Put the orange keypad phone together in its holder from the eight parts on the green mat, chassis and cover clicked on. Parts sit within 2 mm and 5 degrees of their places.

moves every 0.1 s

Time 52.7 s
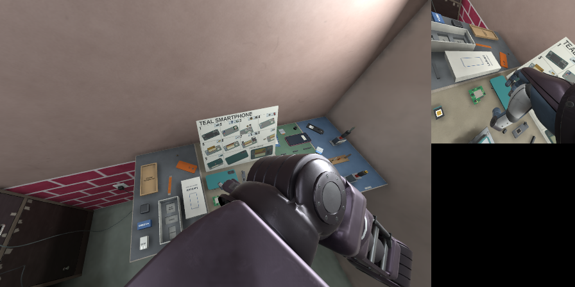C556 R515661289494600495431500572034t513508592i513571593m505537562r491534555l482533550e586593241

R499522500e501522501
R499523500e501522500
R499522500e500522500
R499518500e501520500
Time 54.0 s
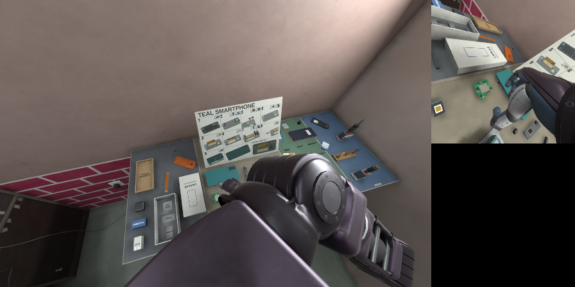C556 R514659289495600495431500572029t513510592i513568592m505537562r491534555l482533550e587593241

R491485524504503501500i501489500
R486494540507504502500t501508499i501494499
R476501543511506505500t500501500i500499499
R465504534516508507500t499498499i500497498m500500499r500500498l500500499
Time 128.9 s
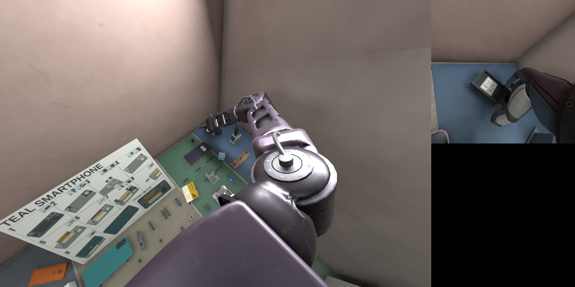C557 R501669383500600500517500599024t514514590i513564592m505538554r491535548l482535544e537578332

R506489460509485500500
R508491449515476501500
R508493445519471500500e535499490
R507494447520469499500e527502490
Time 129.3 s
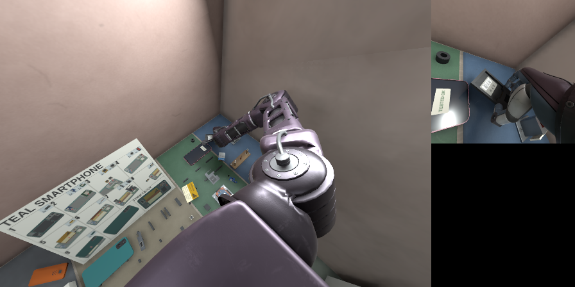C557 R503666366498598517489483598024t514514590i513564592m505538554r491535548l482535544e551575330

R506494448518467497500e522502491
R506495450514466494500
R507495452508465491500
R507495454504464488500
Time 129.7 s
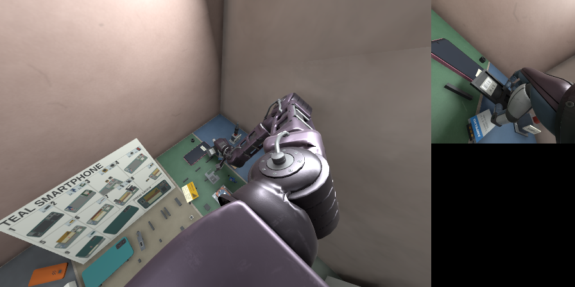C557 R506663347492594534445467577024t514514590i513564592m505538554r491535548l482535544e560575327

R507495455502464487500
R506495456502463487500
R506495456502463488500
R506495456502463488500
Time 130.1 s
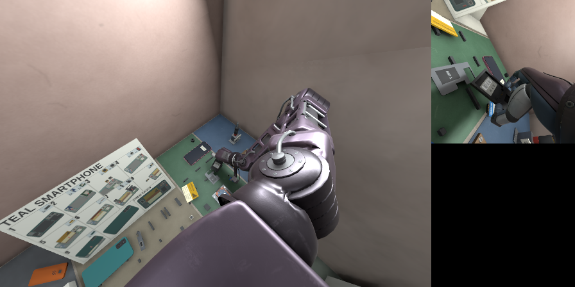C557 R508660329491594533410478539024t514514590i513564592m505538554r491535548l482535544e567569325

R506496455502463488500e517489492
R506496455502463488500
R507496454498464488500
R507497454494464487500
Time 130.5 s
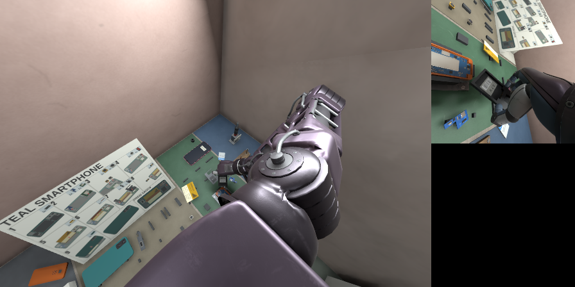C557 R511659311491595530401494489024t514514590i513564592m505538554r491535548l482535544e572565323

R506498454489466487500e501493501
R504499454485467488500e489496509
R503505455484469491500t499504499i501495498e474502517
R503514463486472493500e459509522
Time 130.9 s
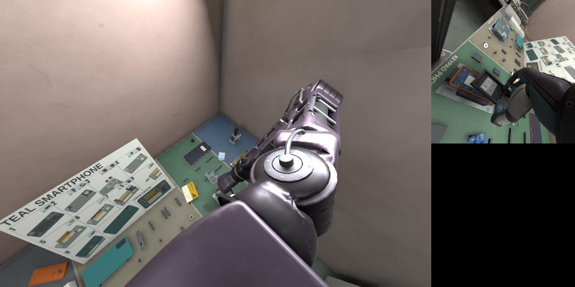C556 R513659292496599510415503447024t514514590i513564592m505538554r491535548l482535544e568564326

R502521478491480495500e461514517
R501523492495488497500e472515509
R500515498498495498500e487510503
R500506499
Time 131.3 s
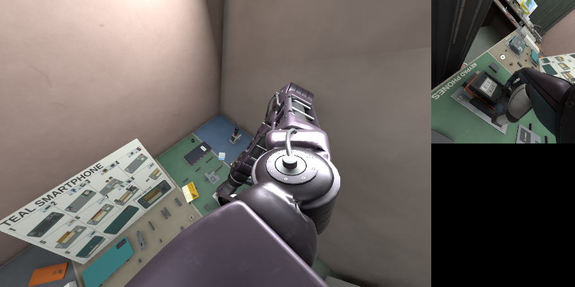C557 R514667286500600501428501431024t513514590i514564591m505538554r491535548l482535544e557569330

hold
hold
hold
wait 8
R499501500
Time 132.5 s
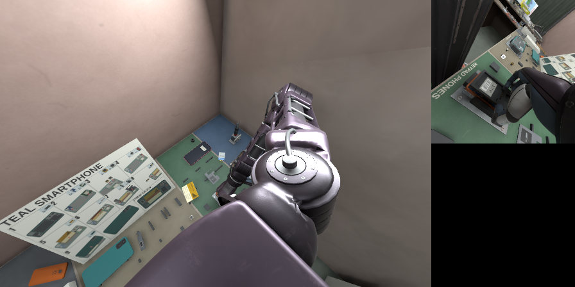C557 R514667286500600501428501431024t513514590i514564591m505538554r491535548l482535544e557569330

hold
hold
hold
R500501500500501497500
R501502501501502495500
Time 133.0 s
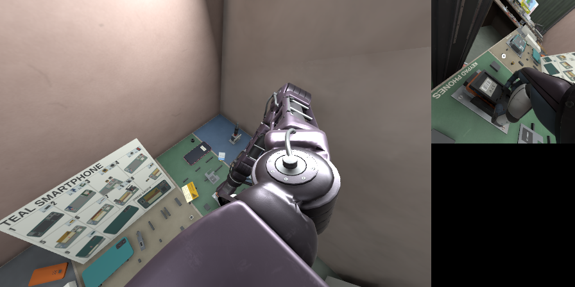C557 R514667286503600501427503431024t513514590i514564591m505538554r491535548l482535544e556569331

R500502501501502496500
R499502500
hold
hold
hold
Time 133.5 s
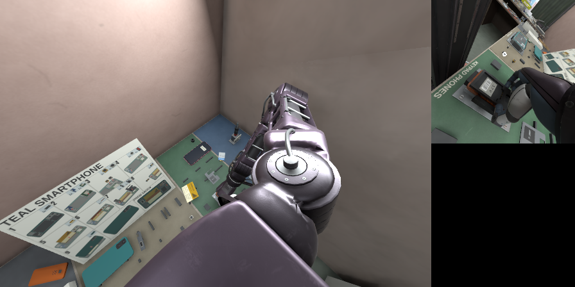C557 R514668286505600502427505432024t513514590i514564591m505538554r491535548l482535544e554570331

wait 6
R500499499
R500499498
hold
R499501499
Rt501504500i500496500
